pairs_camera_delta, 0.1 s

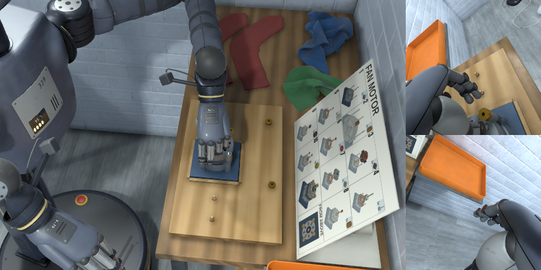R -196 212 822, 0 63 78, 92 29 -24, 96, tips 15 -12 123, 21 106 124, 4 106 125, -13 107 122, -28 104 102. L 8 41 1168, 0 62 78, -5 -78 62, 33, tips 16 -20 125, 24 -67 125, 6 -67 125, -10 -40 66, -22 -39 60. Camera 1049, 0 -63 -78

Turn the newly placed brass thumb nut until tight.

R: position x=+0 y=+1 z=+0 rotation rx=+0.1 ry=+0.0 rz=+0.1 | L: position x=+2 y=+9 z=-7 rotation rx=-0.2 ry=+0.1 rz=+0.0 grip=-9 thumb thumb_x=-1 thumb_y=-10 thumb_z=-1 index index_x=+0 index_y=+1 index_z=+0 middle middle_x=+0 middle_y=+0 middle_z=+0 ring ring_x=+0 ring_y=+0 ring_z=-1 little little_x=+0 little_y=+0 little_z=+0
